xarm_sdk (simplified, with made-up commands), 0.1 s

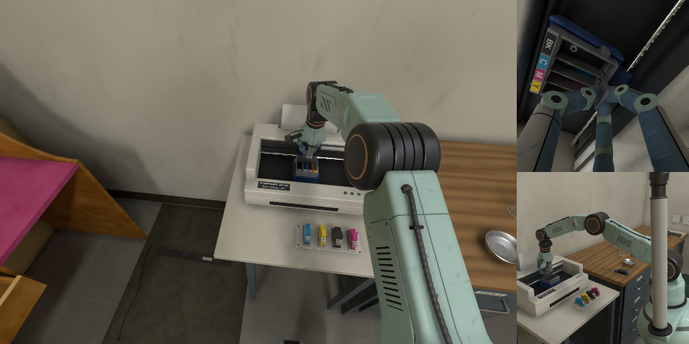R 655 118 128, 6 0 -100, 100 1 6, 0, tips 0 -8 145, 5 5 145, -5 5 145. Base. Camera 49 220 751, 62 8 -78, 13 -99 0
arm.set_servo_cartesian([654.8, 117.7, 128.2, 176.3, 0.2, 90.7])
arm.set_gripper_position(0)
arm.move_thumb(0.0, -8.2, 145.3)
arm.move_index(4.9, 4.9, 145.4)
arm.move_middle(-4.9, 4.9, 145.5)
base.move(0.0, 0.0, 0.0)

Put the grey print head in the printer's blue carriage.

arm.set_servo_cartesian([655.1, 117.8, 128.0, 176.3, 0.2, 90.7])
arm.move_thumb(0.0, -4.2, 141.3)
arm.move_index(-1.1, -1.1, 138.4)
arm.move_middle(1.1, -0.1, 138.5)
